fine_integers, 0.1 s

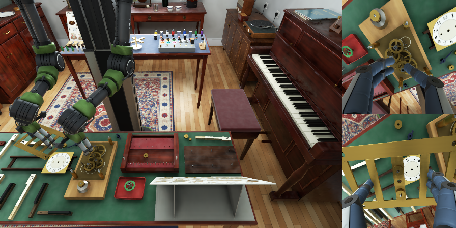R 446 -230 948, 0 0 -100, 40 92 0, 109, tips 0 -63 146, 12 63 147, -12 63 147. L 509 4 960, 4 4 -100, -58 -81 -6, 19, tips 0 19 145, 12 -17 146, -12 -18 146. Base. Camera 980 401 1655, -71 0 -71, 1 100 -1
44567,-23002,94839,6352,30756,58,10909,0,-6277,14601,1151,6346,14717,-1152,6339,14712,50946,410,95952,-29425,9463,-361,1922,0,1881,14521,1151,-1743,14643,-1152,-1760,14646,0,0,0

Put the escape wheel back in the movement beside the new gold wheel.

44558,-22975,95003,6351,30753,64,9416,0,-2847,14701,1151,3665,14923,-1152,3561,14916,48620,746,96426,-30034,7533,-219,1908,0,1890,14517,1152,-1749,14654,-1152,-1738,14637,-6,9,-2
